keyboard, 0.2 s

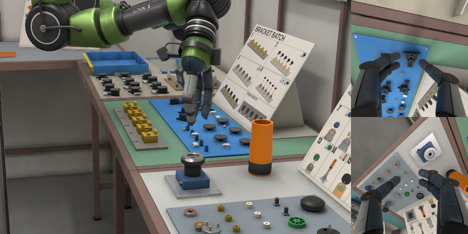R 46 318 1119, 0 100 0, 32 0 95, 38, tips 0 -28 145, 12 27 147, -12 27 147. L 67 451 1950, 0 100 -1, 95 1 32, 38, tips 0 28 145, 12 -27 146, -12 -27 146. Base. Camera 1311, 0 28 96, 100 -2 0

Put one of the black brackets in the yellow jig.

L> d1 f1 w1
